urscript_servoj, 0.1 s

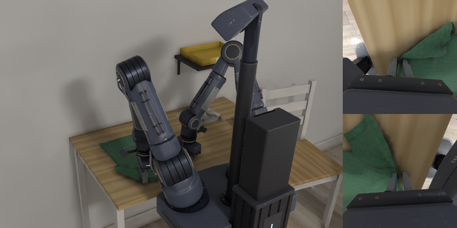R joints -23 43 20 127 -56 38 -13, 289 -6 22, 5 0 -100, -96 -27 -4, 16. L joints -13 22 -12 141 -49 22 -56, 289 198 23, 5 1 -100, 97 -25 5, 16. Torso joints 437. Base. Camera -839 767 985, 75 -46 -47, -52 -86 2
servoj([-0.4086, 0.7546, 0.3538, 2.2141, -0.9795, 0.6597, -0.2326]) # right
rq_move(217) # right
servoj([-0.2343, 0.3882, -0.2016, 2.4660, -0.8510, 0.3791, -0.9737]) # left
rq_move(217) # left
set_torso([0.437])
set_base([0.000, 0.000, 0.0000])

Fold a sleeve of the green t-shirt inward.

servoj([-0.3837, 0.7478, 0.3796, 2.2345, -0.9391, 0.6651, -0.2600]) # right
rq_move(208) # right
servoj([-0.1837, 0.3729, -0.1626, 2.4738, -0.7880, 0.4213, -1.0477]) # left
rq_move(208) # left
set_base([0.000, 0.000, -0.0001])
